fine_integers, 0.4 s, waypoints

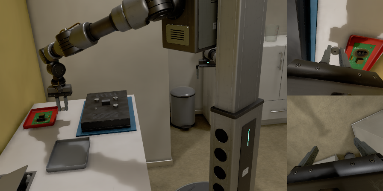R 425 -503 25, 0 0 -100, 74 68 0, 110. L 588 449 71, 0 0 -100, 58 81 0, 24. Base. Camera -702 972 645, 72 -59 -37, -65 -76 -6
42475,-50288,2507,-12638,-28755,-1,11000,58754,44949,7149,9592,29905,72,2405,0,0,0

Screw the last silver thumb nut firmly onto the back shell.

42466,-50313,2499,-12638,-28755,-1,11000,53657,39351,11065,2738,31254,-20,2014,-2,5,3
